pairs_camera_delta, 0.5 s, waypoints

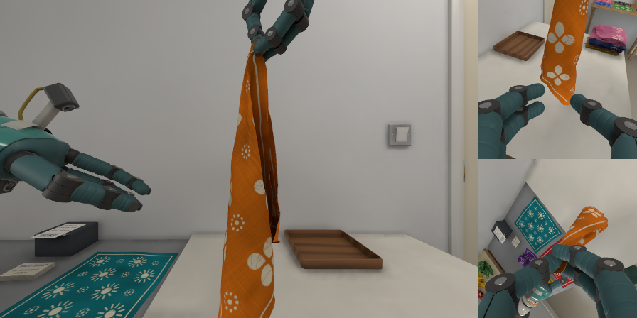R 32 -158 239, -35 89 30, 68 46 -57, 0, tips 0 -4 143, 12 2 144, -12 7 146. L -134 47 208, 84 48 26, 32 -5 -95, 28, tips 0 23 146, 12 -22 147, -12 -22 147. Base. Head 0 0. Camera 1098, 0 -100 0

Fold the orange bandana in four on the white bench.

R: position x=+2 y=+0 z=+4 rotation rx=+8.2 ry=-18.9 rz=-7.3 thumb thumb_x=+0 thumb_y=+10 thumb_z=-5 index index_x=+0 index_y=-5 index_z=-3 middle middle_x=+0 middle_y=-12 middle_z=-5 | L: position x=+4 y=+12 z=-6 rotation rx=+2.2 ry=-3.9 rz=-1.1 grip=+1 thumb thumb_x=+0 thumb_y=-1 thumb_z=+0 index index_x=+0 index_y=+1 index_z=+0 middle middle_x=+0 middle_y=+1 middle_z=+0 | base forward=+0 left=+0 turn_left=+0.0
